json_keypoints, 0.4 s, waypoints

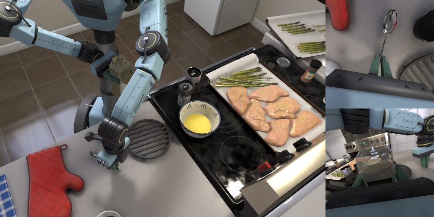R 328 214 166, 42 91 0, 91 -42 0, 63. L 629 267 27, 8 -7 -99, -95 30 -10, 8. Camera 989 489 890, -60 -10 -79, -23 97 4
{"right": {"points": [278.2, 105.2, 166.0, 290.5, 231.6, 166.1, 366.2, 196.8, 166.1]}, "left": {"points": [619.5, 275.3, 146.2, 616.1, 271.2, 25.6, 642.2, 262.9, 28.3]}}

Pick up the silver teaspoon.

{"right": {"points": [278.0, 105.2, 166.5, 295.2, 229.4, 166.6, 361.2, 199.0, 166.6]}, "left": {"points": [619.3, 275.4, 156.2, 617.0, 270.9, 35.6, 641.4, 263.1, 38.2]}}
